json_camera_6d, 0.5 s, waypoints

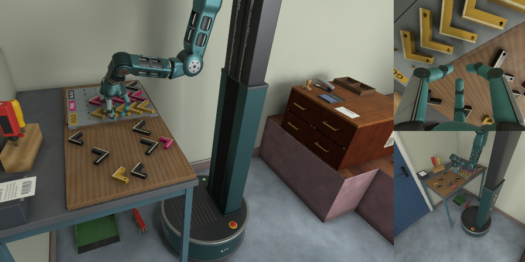R -333 -70 1082, -7 83 55, 79 38 -48, 30, tips 0 -23 152, 21 12 152, -20 11 152. Base. Camera 1487, 6 -83 -55
{"arm": {"position": [-0.333, -0.070, 1.082], "rotation": [0.605, -0.401, 0.688, 0.793, 0.380, -0.476], "gripper": 0.030, "thumb": [0.000, -0.023, 0.152], "index": [0.021, 0.012, 0.152], "middle": [-0.020, 0.011, 0.152]}, "base": [0.000, 0.000, 0.000]}

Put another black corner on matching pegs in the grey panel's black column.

{"arm": {"position": [-0.249, -0.042, 1.057], "rotation": [0.591, -0.411, 0.694, 0.804, 0.365, -0.469], "gripper": 0.030, "thumb": [0.000, -0.023, 0.152], "index": [0.021, 0.012, 0.152], "middle": [-0.019, 0.012, 0.152]}, "base": [0.000, 0.000, 0.000]}
